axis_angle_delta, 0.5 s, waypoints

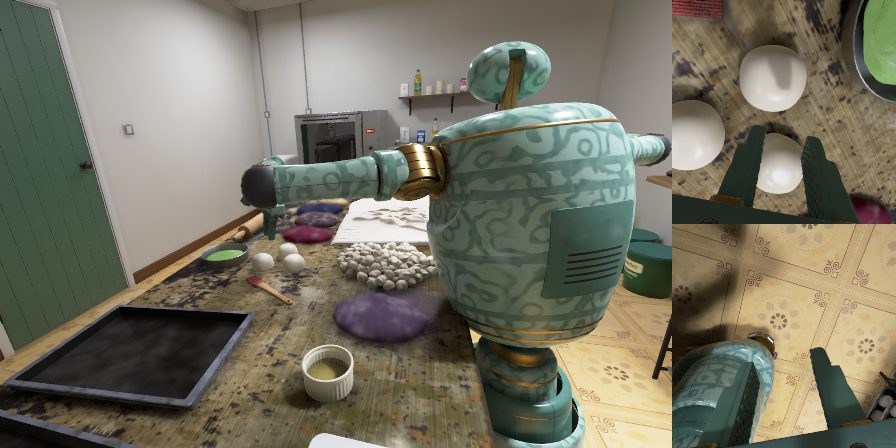R 402 -370 136, 0 0 -100, -1 -100 0, 40. L 457 555 109, 18 14 -97, 92 32 21, 29. Base. Camera -538 555 445, 93 -21 -31, -23 -97 -6

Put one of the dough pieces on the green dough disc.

right position: 0.0 0.0 0.0
left position: -4.5 -10.9 -0.4; rotation: -0.02 0.24 -0.97 29.3; gripper: 3.3
base: 0.0 0.0 0.0
